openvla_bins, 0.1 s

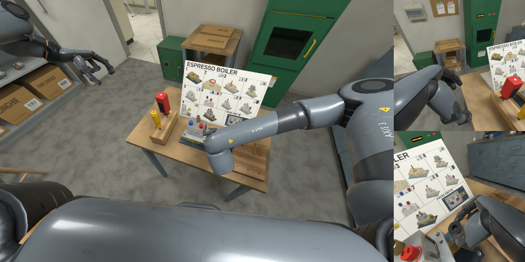R 99 20 612, -36 -19 91, 93 -18 33, 13, tips 16 25 123, 25 64 125, 6 45 64, -14 43 56. L -383 -229 543, 48 60 64, -30 79 -53, 61, tips 17 -8 124, 27 -85 125, 6 -86 124, -13 -40 67. Base. Head 5 56. Camera 1436, 0 -56 -83

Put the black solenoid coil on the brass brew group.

128 129 130 128 128 128 0 128 128 128 128 128 128 128 128 128 128 128 128 128 128 128 128 128 128 162 128 128 128 128 128 128 128 128 128 128 128 128 128 128 128 128 128
